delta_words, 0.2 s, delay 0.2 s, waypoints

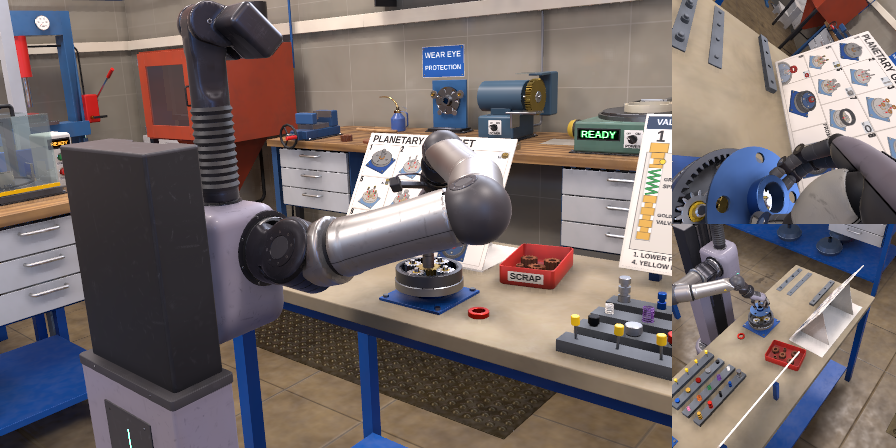R 155 345 1231, 0 100 -1, -5 1 100, 29, tips 13 18 104, 20 59 105, 6 59 105, -9 36 47. Base. Camera 1268, -2 24 97, 100 6 0

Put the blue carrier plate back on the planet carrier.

R down 12 away 2 tipaway 0 close 14t502521494i499490498m500490497r500500500 B500500500
